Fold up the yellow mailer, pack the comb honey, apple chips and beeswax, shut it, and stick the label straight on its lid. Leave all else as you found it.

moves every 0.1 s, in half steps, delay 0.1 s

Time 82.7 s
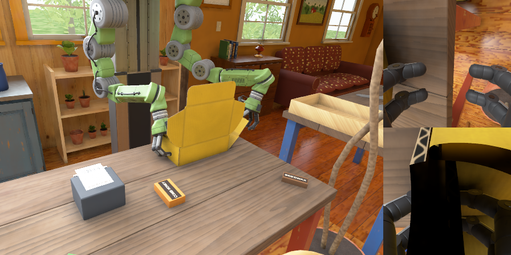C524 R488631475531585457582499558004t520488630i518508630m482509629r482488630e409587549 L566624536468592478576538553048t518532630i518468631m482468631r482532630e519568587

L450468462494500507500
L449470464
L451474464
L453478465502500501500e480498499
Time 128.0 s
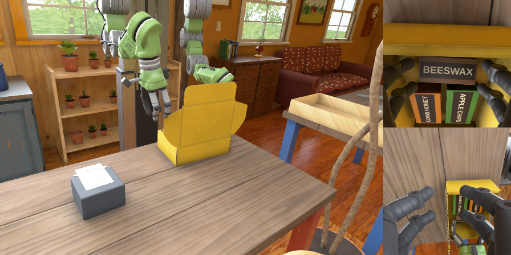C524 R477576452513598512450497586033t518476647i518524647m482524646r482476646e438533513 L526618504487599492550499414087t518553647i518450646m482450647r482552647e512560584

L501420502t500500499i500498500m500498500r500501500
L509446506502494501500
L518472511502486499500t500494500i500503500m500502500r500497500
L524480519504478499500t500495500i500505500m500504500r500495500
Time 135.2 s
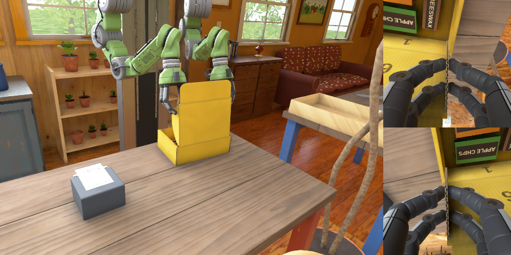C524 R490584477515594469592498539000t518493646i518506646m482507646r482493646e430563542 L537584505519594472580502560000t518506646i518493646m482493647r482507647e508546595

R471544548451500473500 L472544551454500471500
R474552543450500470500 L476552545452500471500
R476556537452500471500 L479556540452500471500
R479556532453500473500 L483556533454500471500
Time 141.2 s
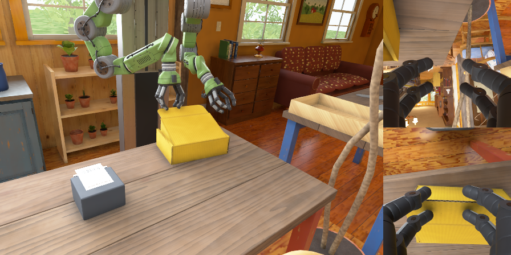C524 R484598524508599485587500550039t518473646i518528647m482529646r482472647e411564552 L549597533557564449571492570038t518527647i518473647m482472647r482527647e500557645

R497568505m500499500 L526498385526502534500t500503500i500496500m500497500r500504500
R499568504r500500499 L508506384526508536500t500508500i500492500m500492500r500508500
R500562500 L490518388529512539500t500502500i500497500m500497500r500503500
R502548492 L475528390533514540500t500507500i500493500m500493500r500507500
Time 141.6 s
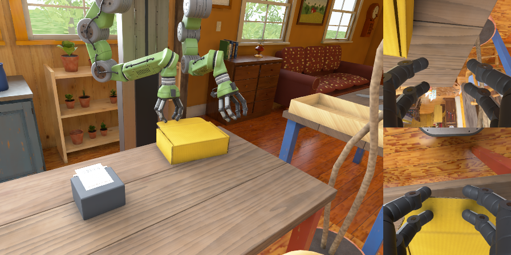C524 R483613525507599487587501550039t518473646i518528647m482528646r482472646e407569553 L554599508537585464574496567051t518534647i518467647m482467647r482533647e505566606

R504536491 L469532390534516542500t500503500i500496500m500497500r500503500
R507526487 L467536388534518542500t500508500i500492500m500492500r500508500
R501522496504500501500r500499502 L461544397534518536500t500503500i500497500m500497500r500503500
R489524518508500502500 L446558415532518521500t500507500i500493500m500492500r500508500
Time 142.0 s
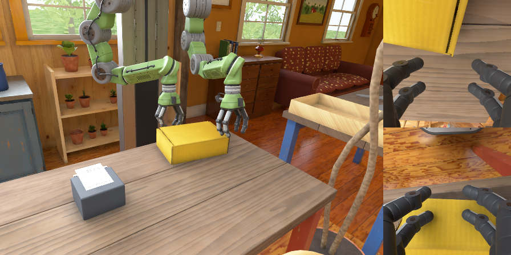C524 R484619523507599487587501550039t518473646i518528647m482528646r482473645e408571553 L546607484506599486582503557064t518540647i518460647m482461647r482539647e517558570

R479518534510498503500r500498503 L441558449523514506500t500510500i500489500m500489500r500511500
R475500539509498504500 L454540488512508501500t500512500i500487500m500487500r500513500
R478478536507500504500r500497502 L469520515
R487458526 L482508522
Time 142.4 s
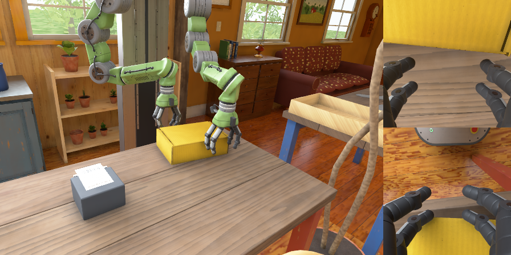C524 R480621529503600493587501550039t518473646i518528647m482528646r482472647e404571554 L536617476500600501587500550087t518552647i518449647m482449647r482551647e519551550

R497450512r500499500 L492502516
R504458499r500501499
R506472493 L499502504
R503486497
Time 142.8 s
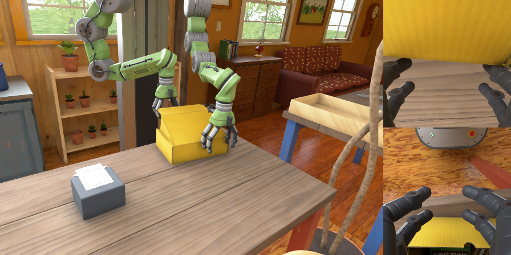C524 R479611531503600494587500550039t518473646i518528647m482528646r482472647e405568553 L534617478500600500587500550091t518554647i518446647m482446647r482554647e517553553

Lt501501499
hold
hold
hold
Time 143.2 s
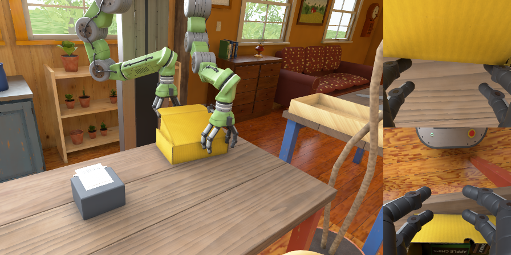C524 R479611531503600494587500550039t518473646i518528647m482528646r482472647e405568553 L534617478500600500587500550092t519554646i518446647m482446647r482554647e517553554

R500490506500506500500 L491492494500506500500
R503478513500512500500 L483484487500512500500
R501458513498508499500 L486470490
R498442508497502497500 L495456497
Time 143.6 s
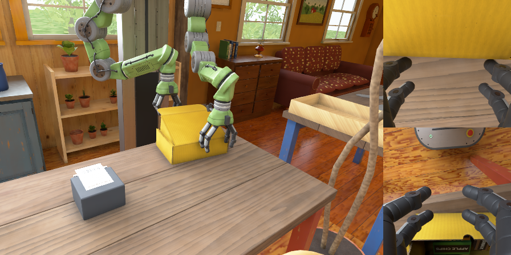C524 R480607532503600494589500545039t518473646i518528647m482528646r482472647e406567553 L532615477500600501589500545092t519555646i518446647m482446647r482554647e517552552

R499434502495500497500 L496456507
R503438497493500496500 L493468517
R508454486489500495500 L489484526
R512474476489500495500 L486498529
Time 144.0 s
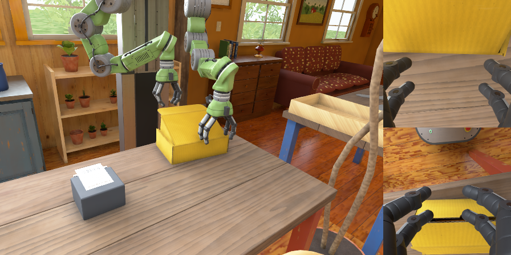C524 R481593531507599488589499545039t518473646i518528647m482528646r482472647e407562552 L530607479500600500589500545092t519555646i518446647m482446647r482554647e516550555

R516496469488500497500 L490504524
R517512465490500497500 L494506515
R511518480495500497500 L496508507
R503518497 L497508503
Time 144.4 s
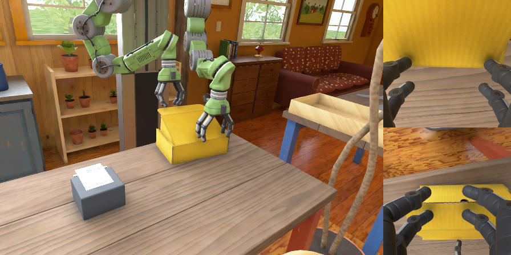C524 R484594524509598482589500545039t518473646i518528647m482528646r482472647e409563552 L528608483500600500589500545092t519555646i518446647m482446647r482554647e515552558

R496522507500500500500 L497506503
R496530509503500503500 L498508506i500499500
R496536509505500503500 L498508506
R496540509508500502500 L498510506
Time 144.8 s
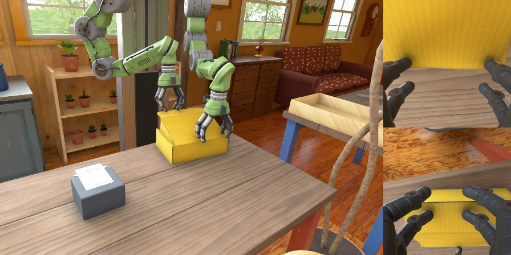C524 R483600525508598483589500545039t518473646i518528647m482528646r482472647e409566552 L528609483499600500589501545092t519555646i518446647m482446647r482554647e515552558

R496538509508500502500 Li500499500
R496536507 L497508505
R497546503502500501500r500499499
R500554500 L497506503501502498500
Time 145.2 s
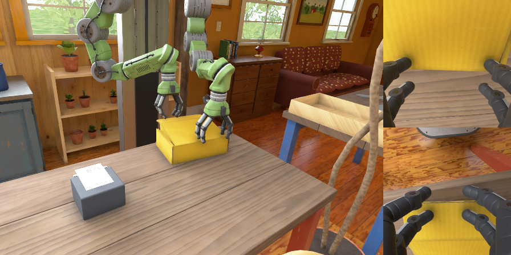C524 R483609527506599487589500545039t518473646i518528647m482528646r482473647e407569553 L528610483499600500589501545092t519555646i518446646m482446647r482554647e515552559

R503548495
R504536491500500500500 Li500498501
R505524489
R505516489r500501501
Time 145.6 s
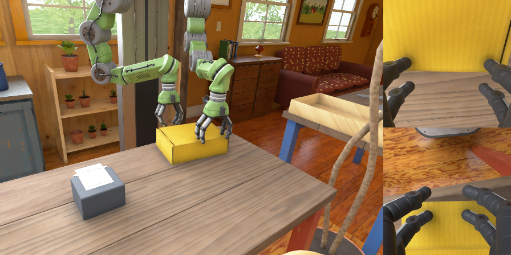C524 R483618525506599488589500545039t518473646i518528647m482528646r482472646e407571553 L528610483500600500589500545092t519555646i518446647m482446647r482554647e514553559

R502510492 Li500498500
L499504502
Rm500500501
Rm500500501
hold
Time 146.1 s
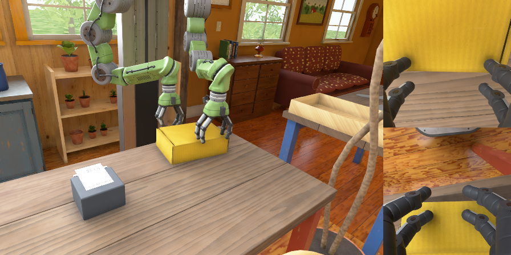C524 R484619524507599487589500545039t518473646i518528647m482528646r482472646e407572553 L528610483499600500589501545093t519554646i518446647m482446647r482554647e514553559

R501506496
R502510494
R502512494
R501516498
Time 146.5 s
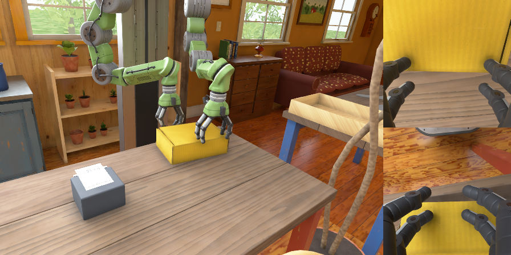C524 R484620524507599487589500545039t518473646i518528647m482527646r482472646e408572553 L528610483499600500589501545093t519554646i518445647m482446647r482554647e514553559

R496520507501500502500r500500501 Li500499500
R489524520505500503500m500501501 Li500500499
R482514528507500504500m500502501
R481498532507500504500 L499502502
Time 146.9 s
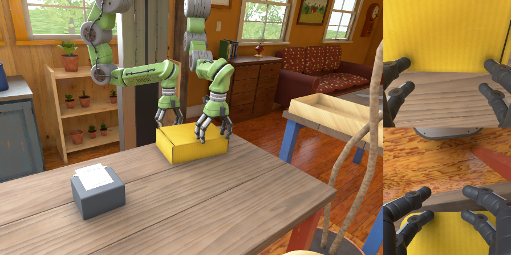C524 R483623527505599489589500545039t518473646i518528647m482527647r482473647e407572553 L528610483499600500589501545093t519554646i518445646m482446647r482554647e514553559

R483482535507500504500 L501494498
R486472531505500503500 L503488495t499500501
R490462522r500500499 L507484487
R495454513502500501500 L511488480i500501501
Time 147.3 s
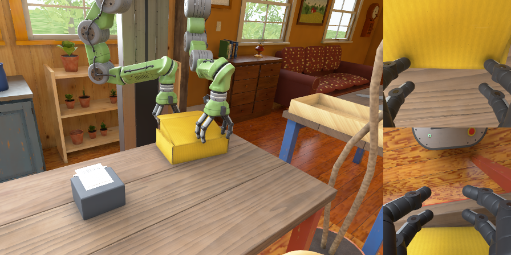C524 R479619533503600493590500545039t518473646i518528647m482528647r482472647e404571553 L529609482500600500590500544094t518555647i518445646m482446647r482554647e515552558

R499458502m500500499 L513500473
R503466495 L514514471
R503482495 L510530484
L502538499
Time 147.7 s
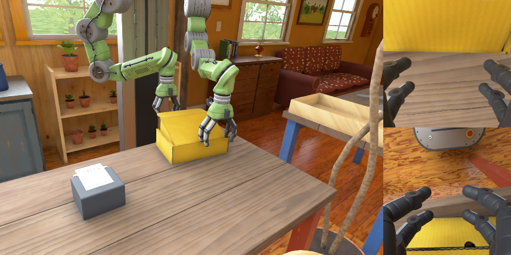C524 R480611533503600494589500545039t518473646i518528647m482528646r482472646e405569553 L531610476500600501590500545093t518555647i518446647m482446647r482554647e516550552

L498534508
L496522509
L496510507
L497502503
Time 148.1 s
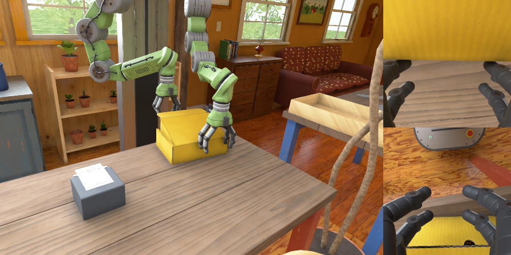C524 R479611533503600494589500545039t518473646i518528647m482528646r482472646e405569553 L531617477500600501590500545092t518555647i518446647m482446647r482554647e516552552

hold
hold
hold
R499498502
R499496502 L499496504
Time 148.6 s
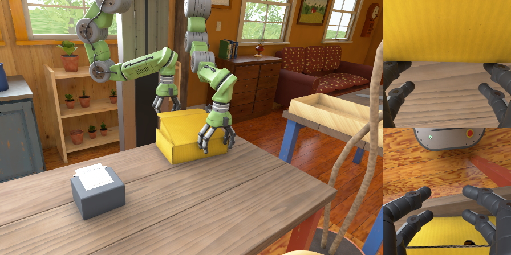C524 R480611533503600494589500545039t518473646i518528647m482528646r482472646e405569553 L531617477500600500590500545092t518555647i518446647m482446647r482554647e516553553

R499488504505500503500 L496490501
R499480504511500505500 L492486498
R497470505516500508500 L492486498
R499464504518500509500 L494488500
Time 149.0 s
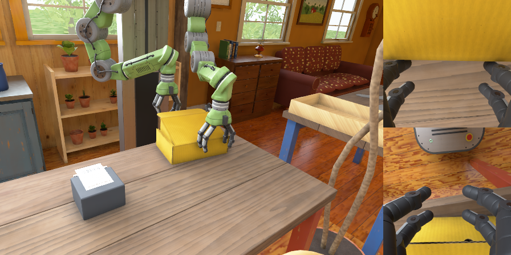C524 R479608533501600498589500545039t518473646i518528647m482528646r482472646e407568553 L530616477500600500590500545092t518555647i518446647m482446647r482554647e516552553

R506476491511500507500
R511494480503500503500
R509502482
R507502489
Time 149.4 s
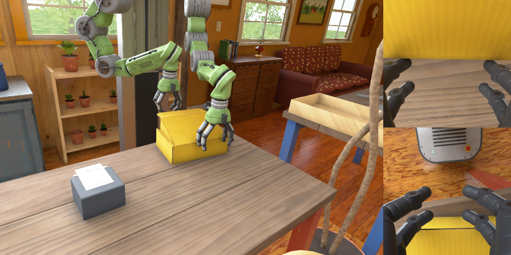C524 R480604531496600507590500545039t518473646i518528647m482528646r482472646e413563552 L529614477500600500590500545092t518555647i518446647m482446647r482554647e516552553

R504500493496500499500
R504500493
R507502489497500497500
R508502484497500497500m500500501
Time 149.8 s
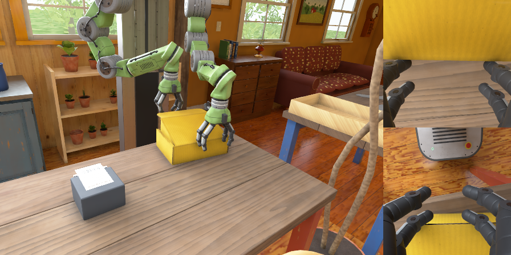C524 R481604529497600506589500545039t518473646i518528647m482528646r482472646e415564552 L530614477500600500589500545092t518555647i518446647m482446647r482554647e516552553

R512502476496500499500 Li500499500
R514502471496500499500
R517502465497500497500 Lt501499500
R521504460495500497500 L497500503t501499500
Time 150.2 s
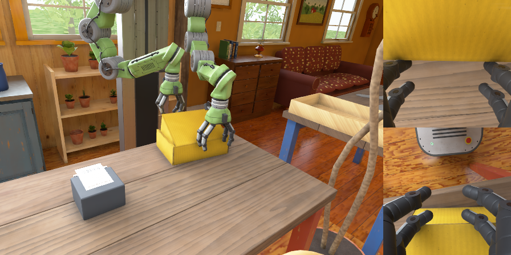C524 R484605524498600504589500545039t518473646i518528647m482528647r482472646e418565551 L530614476500600500589500545092t518555647i518446647m482446647r482554647e516551552

R521512460494502498500r500501501 Lt501499499
R518520461492502498500
R518522461485500494500 Li500498499
R517518467480500491500r500501500
